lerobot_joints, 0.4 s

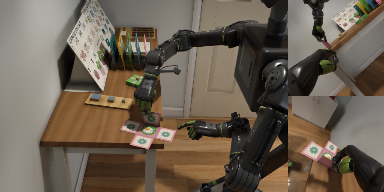R joints 67 34 -75 102 74 -57 -3, 463 -13 865, 1 3 -100, 37 93 3, 0, tips 15 41 124, 24 52 125, 7 53 125, -10 43 56, -22 42 51. L joints 28 31 -107 127 -50 -89 90, 279 14 754, 51 -15 -85, -82 23 -53, 0, tips 33 -78 95, 29 -110 121, 5 -40 64, -10 -38 58, -22 -37 55. Torso joints 378. Base. Camera 483 1108 1626, 0 -85 -52, -100 -1 2
{"right_j1.pos": 67.4, "right_j2.pos": 33.6, "right_j3.pos": -75.1, "right_j4.pos": 102.3, "right_j5.pos": 74.2, "right_j6.pos": -56.8, "right_j7.pos": -3.4, "right_grip.pos": 0, "right_thumb_x.pos": 15.1, "right_thumb_y.pos": 40.9, "right_thumb_z.pos": 124.0, "right_index_x.pos": 24.4, "right_index_y.pos": 51.6, "right_index_z.pos": 125.4, "right_middle_x.pos": 6.9, "right_middle_y.pos": 52.8, "right_middle_z.pos": 124.8, "right_ring_x.pos": -10.1, "right_ring_y.pos": 43.0, "right_ring_z.pos": 55.9, "right_little_x.pos": -22.0, "right_little_y.pos": 42.0, "right_little_z.pos": 50.6, "left_j1.pos": 28.4, "left_j2.pos": 31.0, "left_j3.pos": -107.0, "left_j4.pos": 126.9, "left_j5.pos": -50.1, "left_j6.pos": -89.1, "left_j7.pos": 90.0, "left_grip.pos": 0, "left_thumb_x.pos": 33.1, "left_thumb_y.pos": -77.7, "left_thumb_z.pos": 94.8, "left_index_x.pos": 28.7, "left_index_y.pos": -109.9, "left_index_z.pos": 121.4, "left_middle_x.pos": 5.4, "left_middle_y.pos": -40.4, "left_middle_z.pos": 63.8, "left_ring_x.pos": -9.7, "left_ring_y.pos": -37.6, "left_ring_z.pos": 58.5, "left_little_x.pos": -21.9, "left_little_y.pos": -37.4, "left_little_z.pos": 54.6, "t1.pos": 377.5, "forward.pos": 0.0, "left.pos": 0.0, "turn_left.pos": 0.0}

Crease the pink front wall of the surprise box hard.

{"right_j1.pos": 68.2, "right_j2.pos": 29.8, "right_j3.pos": -73.5, "right_j4.pos": 91.7, "right_j5.pos": 89.4, "right_j6.pos": -60.8, "right_j7.pos": -30.7, "right_grip.pos": 0, "right_thumb_x.pos": 18.1, "right_thumb_y.pos": 57.9, "right_thumb_z.pos": 118.0, "right_index_x.pos": 21.7, "right_index_y.pos": 43.3, "right_index_z.pos": 122.1, "right_middle_x.pos": 5.8, "right_middle_y.pos": 45.1, "right_middle_z.pos": 121.3, "right_ring_x.pos": -10.4, "right_ring_y.pos": 42.4, "right_ring_z.pos": 56.2, "right_little_x.pos": -21.4, "right_little_y.pos": 41.6, "right_little_z.pos": 50.9, "left_j1.pos": 28.4, "left_j2.pos": 31.0, "left_j3.pos": -107.0, "left_j4.pos": 126.9, "left_j5.pos": -50.2, "left_j6.pos": -89.1, "left_j7.pos": 90.1, "left_grip.pos": 0, "left_thumb_x.pos": 33.0, "left_thumb_y.pos": -77.9, "left_thumb_z.pos": 95.0, "left_index_x.pos": 28.6, "left_index_y.pos": -109.4, "left_index_z.pos": 121.6, "left_middle_x.pos": 5.4, "left_middle_y.pos": -40.4, "left_middle_z.pos": 64.3, "left_ring_x.pos": -9.8, "left_ring_y.pos": -37.6, "left_ring_z.pos": 58.4, "left_little_x.pos": -21.4, "left_little_y.pos": -37.7, "left_little_z.pos": 54.8, "t1.pos": 377.5, "forward.pos": 0.0, "left.pos": 0.0, "turn_left.pos": 0.0}
